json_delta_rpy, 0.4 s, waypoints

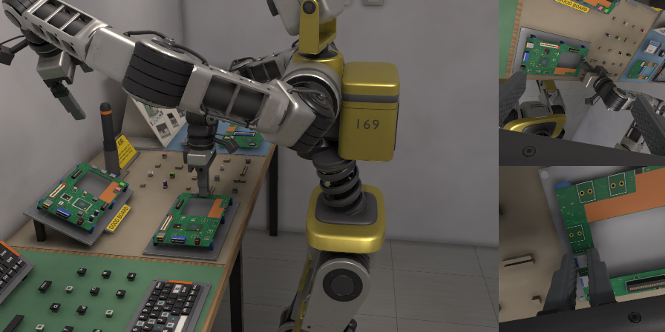R 326 -111 894, 0 0 -100, -1 100 0, 13. L 474 180 1243, -9 -54 -83, 16 -83 53, 110. Base. Camera -37 1197 1569, 17 -90 -41, -98 -18 -2

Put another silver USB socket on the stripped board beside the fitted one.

{"right": {"position": {"x": 0.0, "y": 0.0, "z": -1.5}, "rotation": {"roll": 0.0, "pitch": 0.0, "yaw": -0.5}, "grip": 0.25}, "left": {"position": {"x": -0.5, "y": -0.6, "z": 0.3}}}
